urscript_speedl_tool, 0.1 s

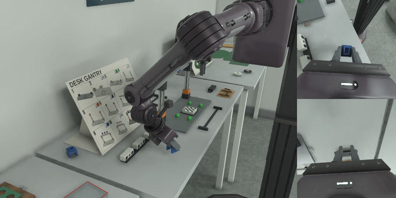R 337 526 1680, 0 100 0, 46 0 89, 24. L 99 554 898, 51 77 38, 59 0 -80, 31. Base. Camera 1399, 1 39 92, 100 -2 0

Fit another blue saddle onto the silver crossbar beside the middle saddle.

speedl(in_tool([0.000, 0.000, 0.000, 0.00, 0.00, 0.00]), a=5) # right
rq_move(200) # right
speedl(in_tool([0.201, -0.117, 0.021, 0.14, -0.01, -0.18]), a=5) # left
rq_move(254) # left
set_base([0.000, 0.000, 0.00])
